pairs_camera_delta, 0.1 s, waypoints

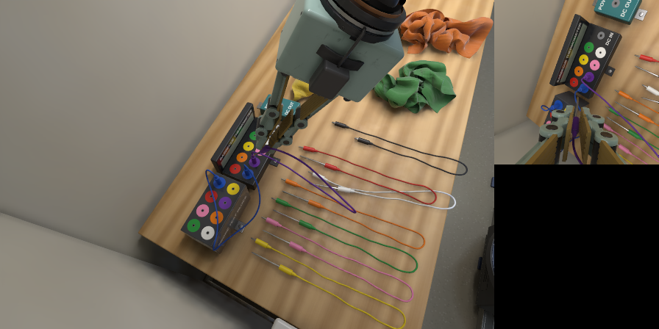R 41 -48 485, -32 48 82, 93 31 18, 10. Base. Camera 615, -14 -48 -87

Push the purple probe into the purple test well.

position x=-75 y=+42 z=-7 rotation rx=-15.2 ry=+12.8 rz=+4.1 grip=-10 | base forward=+0 left=+0 turn_left=+0.0
